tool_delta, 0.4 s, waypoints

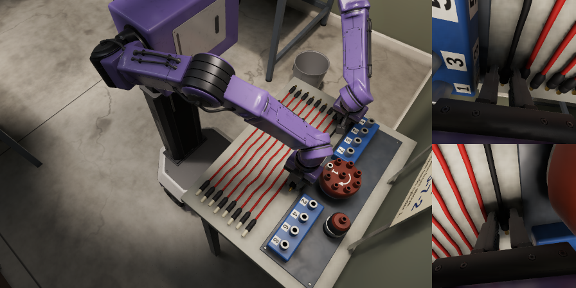R 214 854 352, -6 100 -7, 76 0 -65, 21. L 421 851 592, 22 94 26, -76 0 65, 21. Base. Camera 867, -4 86 51, 100 4 0

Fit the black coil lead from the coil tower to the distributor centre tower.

R499500500500500500479 L500500500500500500479 B500500500
